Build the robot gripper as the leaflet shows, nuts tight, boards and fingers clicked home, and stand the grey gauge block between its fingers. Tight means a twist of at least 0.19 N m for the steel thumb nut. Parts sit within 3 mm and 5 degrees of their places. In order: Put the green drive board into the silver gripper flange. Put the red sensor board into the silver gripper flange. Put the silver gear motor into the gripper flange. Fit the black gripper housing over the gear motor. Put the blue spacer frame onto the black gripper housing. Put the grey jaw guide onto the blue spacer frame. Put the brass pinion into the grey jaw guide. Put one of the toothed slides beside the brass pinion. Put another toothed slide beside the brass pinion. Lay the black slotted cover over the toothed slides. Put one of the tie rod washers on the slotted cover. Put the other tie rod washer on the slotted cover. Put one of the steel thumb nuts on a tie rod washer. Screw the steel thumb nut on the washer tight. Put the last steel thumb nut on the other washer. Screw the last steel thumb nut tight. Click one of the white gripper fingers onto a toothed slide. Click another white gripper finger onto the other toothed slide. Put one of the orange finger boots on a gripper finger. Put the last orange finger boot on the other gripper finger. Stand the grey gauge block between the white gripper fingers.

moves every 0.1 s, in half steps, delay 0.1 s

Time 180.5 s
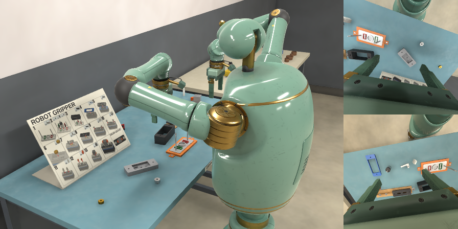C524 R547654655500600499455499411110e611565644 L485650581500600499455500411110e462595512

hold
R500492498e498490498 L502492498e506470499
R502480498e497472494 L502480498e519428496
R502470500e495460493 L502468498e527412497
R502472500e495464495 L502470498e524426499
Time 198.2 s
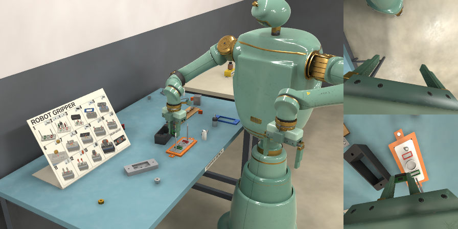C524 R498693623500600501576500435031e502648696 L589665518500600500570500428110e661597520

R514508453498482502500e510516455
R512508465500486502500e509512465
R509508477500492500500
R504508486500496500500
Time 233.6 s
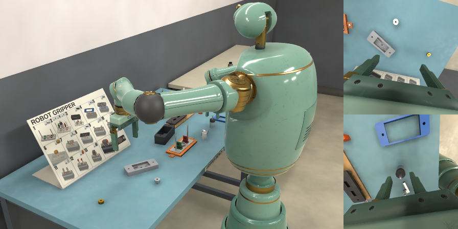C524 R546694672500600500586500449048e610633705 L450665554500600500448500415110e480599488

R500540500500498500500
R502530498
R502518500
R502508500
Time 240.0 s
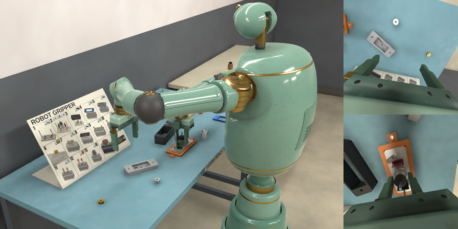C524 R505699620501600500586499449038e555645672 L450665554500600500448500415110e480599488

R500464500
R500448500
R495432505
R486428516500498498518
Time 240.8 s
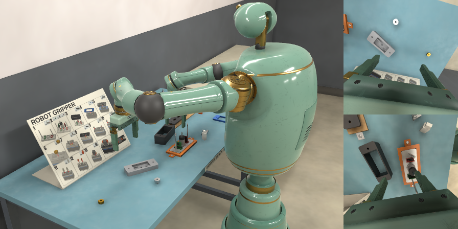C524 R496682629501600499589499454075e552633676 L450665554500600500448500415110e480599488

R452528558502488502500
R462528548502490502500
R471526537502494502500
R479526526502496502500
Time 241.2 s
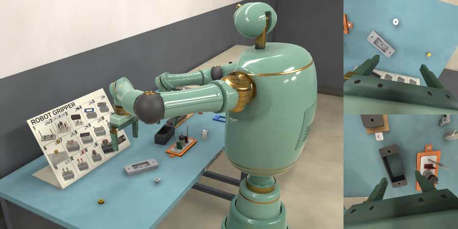C524 R487688641501600500592499462075e551636674 L450665554500600500448500415110e480599488

R486520516
R493514507500498502500
R500508502
hold
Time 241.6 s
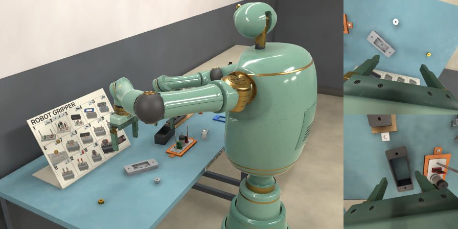C524 R484692644500600500593499463075e551638672 L450665554500600500448500415110e480599488

hold
hold
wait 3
R502506500
R502514500
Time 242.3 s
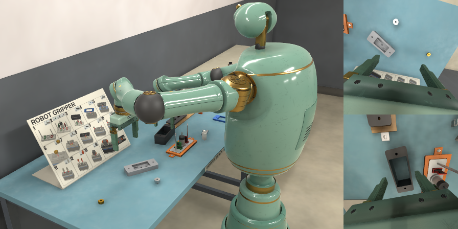C524 R484692644500600500593500463075e551638672 L450665554500600500448500415110e480599488

R502524498
R502532498
R502536498
R502534500
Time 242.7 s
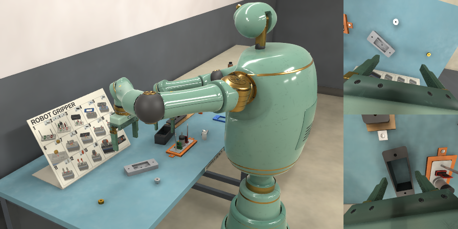C524 R484698644500600500593500463075e552641671 L450665554500600500448500415110e480599488

R502524500
R502514500
hold
hold
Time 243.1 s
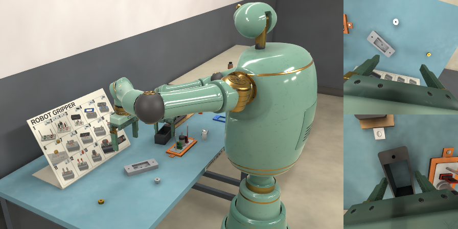C524 R485703644500600500593500463075e553643669 L450665554500600500448500415110e480599488

R500498500500500500469
hold
hold
hold
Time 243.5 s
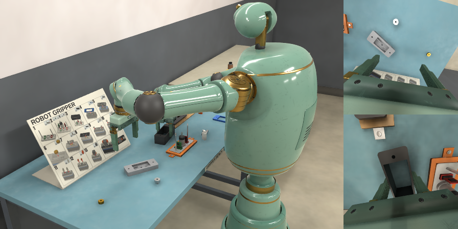C524 R484703644500600500593500463056e553643669 L450665554500600500448500415110e480599488

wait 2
R502492500
R502482498
R507466495502502500500
R513454490500504500500
R521442480500506500500
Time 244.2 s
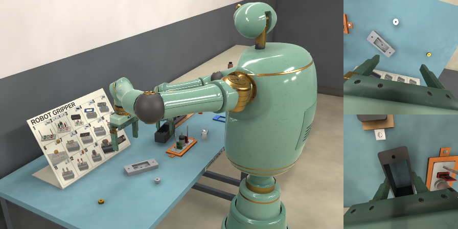C524 R485700644500600500593500463056e553642671 L450665554500600500448500415110e480599488

R530432474500508500500
R536430468500510500500
R536432468498512498500
R534440468498512498500
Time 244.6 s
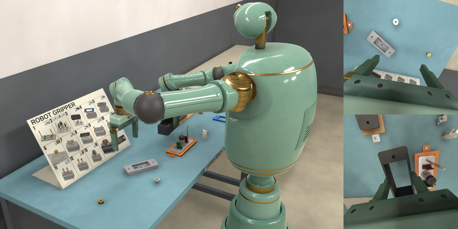C524 R491686639499600501590501457056e553636676 L450665554500600500448500415110e480599488

R530448472500510498500
R525462479500508498500
R520472482500506498500
R516484486498504500500
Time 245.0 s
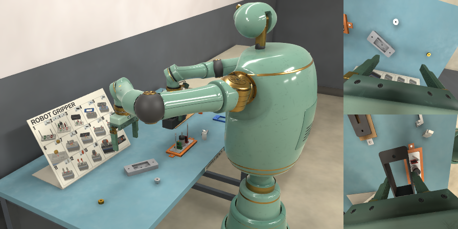C524 R497675633500600500587501451055e552629680 L450665554500600500448500415110e480599488

R509492491
hold
R502498498
hold
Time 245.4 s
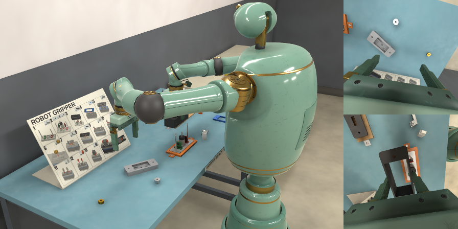C524 R499673631500600500586500449055e552627680 L450665554500600500448500415110e480599488

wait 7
R505500493
R508502481
R514502468498500500500e495512489
R518504456494498497500
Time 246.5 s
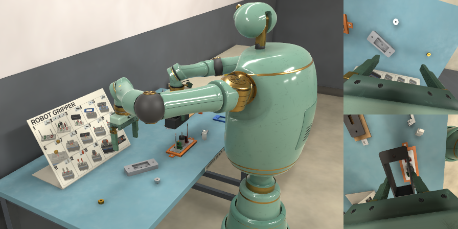C524 R501674628500600500586500449055e552627680 L450665554500600500448500415110e480599488

R518508456
R514512466496498499500
R511514479
R505512493
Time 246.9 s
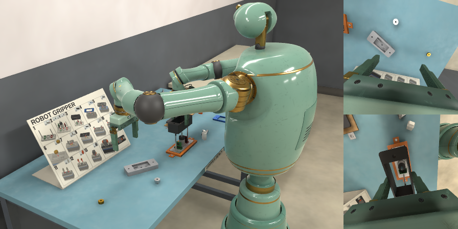C524 R504676620501600496587497450055e551630677 L450665554500600500448500415110e480599488

R502512496
R502514498
R502514498
R502518498
R502522498
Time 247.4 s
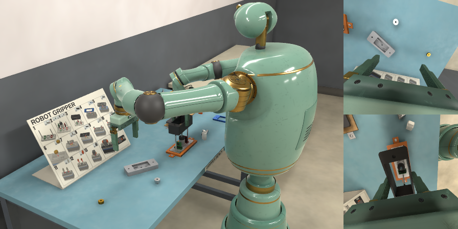C524 R504676620501600498587498451055e550630676 L450665554500600500448500415110e480599488

R502526498
hold
hold
R502514498
R502504500
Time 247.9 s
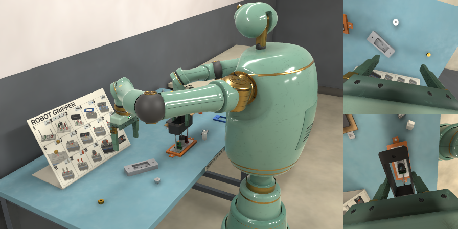C524 R504676620501600498587498451055e550630676 L450665554500600500448500415110e480599488

R500502500
R498500502
R500500498
R505502495
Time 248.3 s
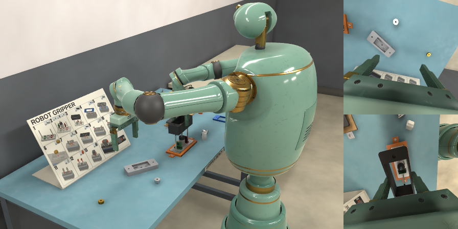C524 R504676620501600497587497450055e550630676 L450665554500600500448500415110e480599488

R506502499
R503502504
R498502504
R494502499
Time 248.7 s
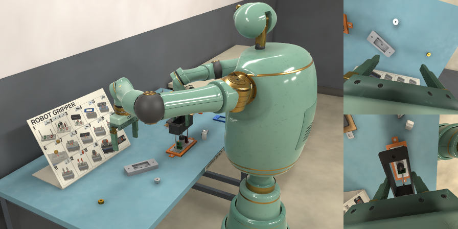C524 R504676619501600497587497450055e551630677 L450665554500600500448500415110e480599488

R496502498
R502504498
hold
hold
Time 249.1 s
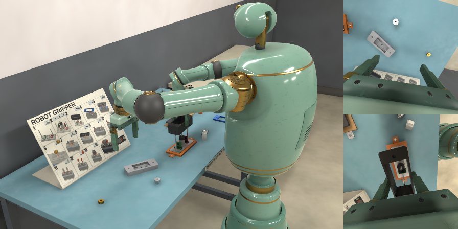C524 R504676619501600497587497450055e550630676 L450665554500600500448500415110e480599488

R502504500
hold
R502502500
R502496502
R499490506
R489486521
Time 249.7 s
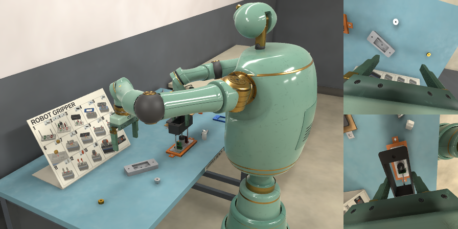C524 R504676620501600496587497450055e551630677 L450665554500600500448500415110e480599488

R482488534498500502500
R481492540e513506512
R481494540498502502500
R486494528
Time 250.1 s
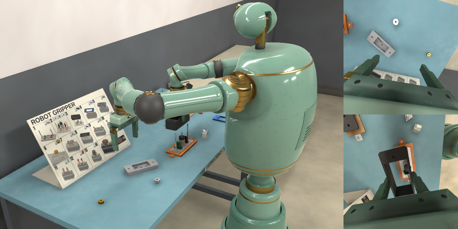C524 R500674627500600494587497450055e552630679 L450665554500600500448500415110e480599488

R492496515
R495496507
hold
hold
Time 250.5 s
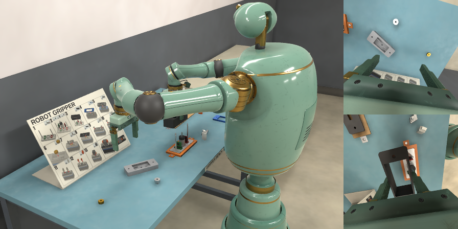C524 R498673630500600494586497450055e553630680 L450665554500600500448500415110e480599488

hold
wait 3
R507500493
R512502481
R518504468
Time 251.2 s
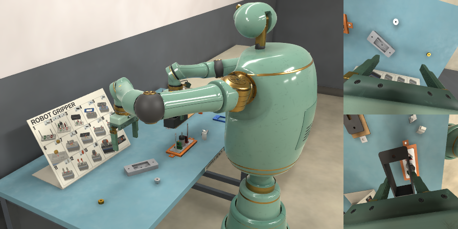C524 R499674629500600494586497450055e553630680 L450665554500600500448500415110e480599488

R521504458
R521506458500498500500
R518510466
R512512481
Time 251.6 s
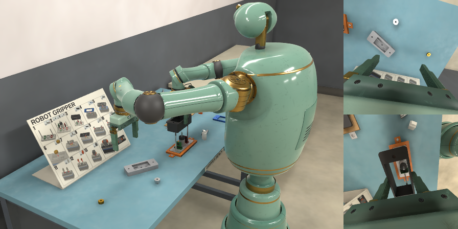C524 R503675621499600494587498450055e552630678 L450665554500600500448500415110e480599488

R505512493
R502512496
R502514496
R502516498
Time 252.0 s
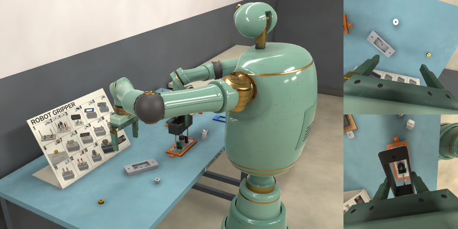C524 R504676620500600497587498451055e551630676 L450665554500600500448500415110e480599488

R502518498
R502522498
R502526498
hold
hold
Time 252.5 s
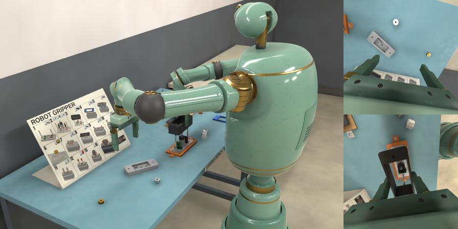C524 R504676620499600496587498451055e551631677 L450665554500600500448500415110e480599488

R502514498
R502504498
R500502500
R498502500
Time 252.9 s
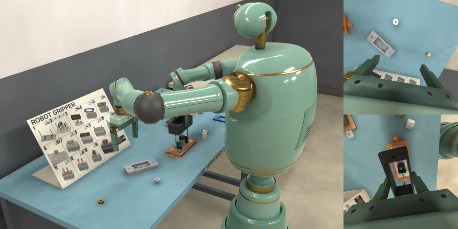C524 R504676620500600496587498451055e551631677 L450665554500600500448500415110e480599488

R501502496
R505502493e504512499
R504502499
R503502506
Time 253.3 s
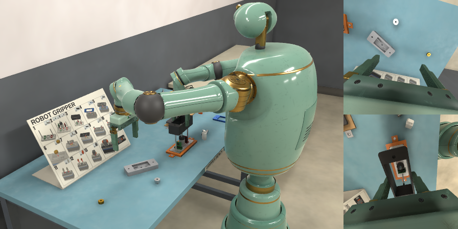C524 R504676619500600496587498451055e551631677 L450665554500600500448500415110e480599488

R499502504
R494502497
R497504496
R502504498
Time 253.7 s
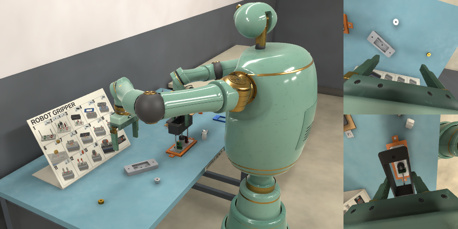C524 R504676619500600495587497450055e551631677 L450665554500600500448500415110e480599488

hold
R504504501
hold
hold
R502498500
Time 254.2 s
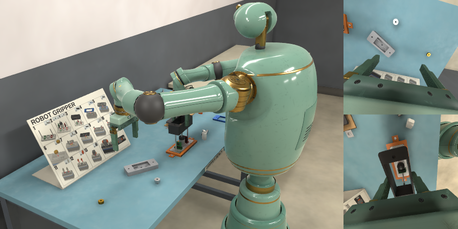C524 R504676619500600495587498451055e551631677 L450665554500600500448500415110e480599488

R504494501498502500500
R506492501502502502500
R506492501506502503500
R504498501
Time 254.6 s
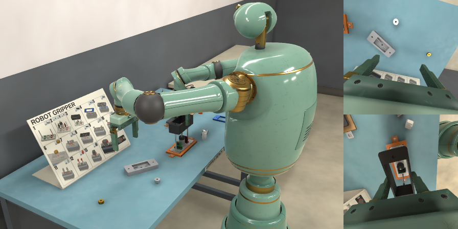C524 R505675620499600496586499450055e551631677 L450665554500600500448500415110e480599488

R502502500
R502504500
R500504500
R500506500
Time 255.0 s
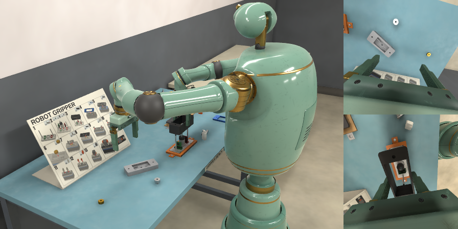C524 R505676620499600497586500449055e551630677 L450665554500600500448500415110e480599488

R502506500
R502508500
R500508500
hold
